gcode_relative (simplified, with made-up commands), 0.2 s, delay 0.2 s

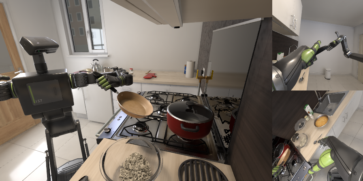R 432 -73 373, -4 87 -49, 88 -20 -44, 96, tips 15 -12 123, 21 106 124, 4 106 125, -13 107 122, -28 104 102. L 336 262 288, -3 -92 -38, -69 30 -66, 0, tips 65 -96 79, 22 -45 70, 5 -42 64, -12 -39 59, -29 -43 60. Camera 1045 166 515, -84 41 -35, 44 90 -3

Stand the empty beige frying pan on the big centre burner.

T2 G91 G1 X-23.1 Y25.1 Z-30.9 A4.2 B-4.6 C1.4 S0.0
